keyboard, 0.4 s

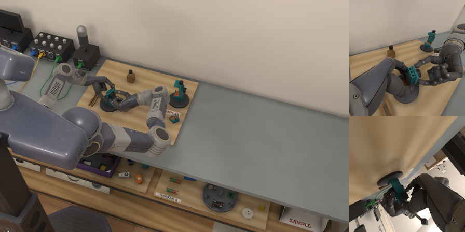R -232 1345 1189, -77 2 63, -52 56 -65, 16, tips 15 25 124, 15 69 125, 7 43 73, -10 40 63, -21 39 58. L -257 1373 1212, 53 73 -44, -63 -1 -77, 28, tips 16 -25 124, 24 -66 125, 7 -68 125, -10 -43 56, -22 -42 51. Base. Camera 2255, 2 78 63, 100 -3 0

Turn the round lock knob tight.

R> d1 f1 w1 i32 q1 l26 ring 0 0 3 L> x15
